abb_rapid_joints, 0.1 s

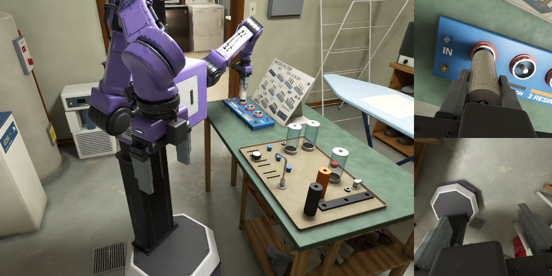R joints 170 -14 -35 100 47 -96 -8, 419 -383 416, 0 0 -100, 0 -100 0, 94. L joints 153 52 -101 82 63 -69 -42, -16 749 155, 0 0 -100, 90 -44 0, 40. Torso joints 725. Base. Camera 723 -674 736, -50 70 -51, 82 58 -1
T_ROB_R: MoveAbsJ [169.6,-14.3,-34.8,100.2,46.8,-95.6,-7.8], vmax, fine, tool0;
T_ROB_R: g_MoveTo 94.0;
T_ROB_L: MoveAbsJ [152.8,52.4,-101.3,82.1,62.7,-69.0,-42.3], vmax, fine, tool0;
T_ROB_L: g_MoveTo 40.2;
Set_torso [724.8];
Set_base [0.0,0.0,0.0];

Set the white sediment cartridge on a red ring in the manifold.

T_ROB_L: MoveAbsJ [152.6,52.5,-101.0,82.4,62.6,-68.4,-42.6], vmax, fine, tool0;
T_ROB_L: g_MoveTo 30.1;
